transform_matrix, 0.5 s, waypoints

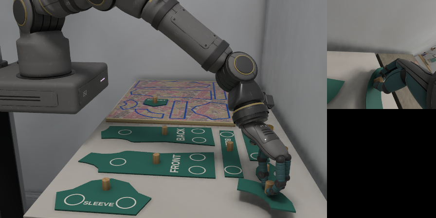R 600 -284 45, 0 0 -100, 51 -86 0, 10, tips 13 28 104, 17 51 106, 4 50 105. Base. Camera 472 -842 365, -11 94 -31, 99 12 0
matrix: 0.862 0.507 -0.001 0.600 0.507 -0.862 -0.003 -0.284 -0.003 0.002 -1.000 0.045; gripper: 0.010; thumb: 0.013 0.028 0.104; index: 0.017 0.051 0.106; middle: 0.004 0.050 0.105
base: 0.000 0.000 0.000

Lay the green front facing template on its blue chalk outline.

matrix: 0.862 0.507 -0.003 0.599 0.507 -0.862 -0.003 -0.284 -0.004 0.001 -1.000 0.058; gripper: 0.000; thumb: 0.014 0.036 0.102; index: 0.017 0.046 0.104; middle: 0.004 0.048 0.104
